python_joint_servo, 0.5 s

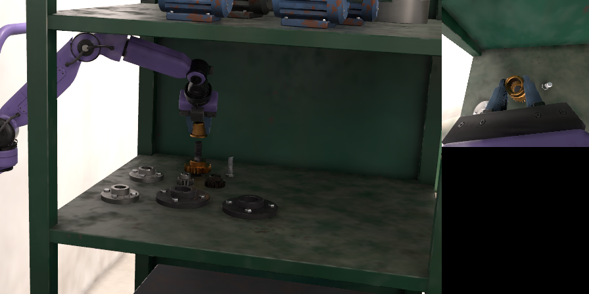R joints 11 -30 39 68 42 72 86, 548 267 1113, -12 63 -76, 98 17 -1, 35. Camera 1018 -1588 1514, -21 95 -23, 97 23 5
arm.servo_j([0.191, -0.531, 0.679, 1.184, 0.735, 1.250, 1.509])
arm.gripper.move(0.035)

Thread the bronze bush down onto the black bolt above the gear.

arm.servo_j([0.200, -0.533, 0.684, 1.200, 0.742, 1.234, 1.484])
arm.gripper.move(0.020)
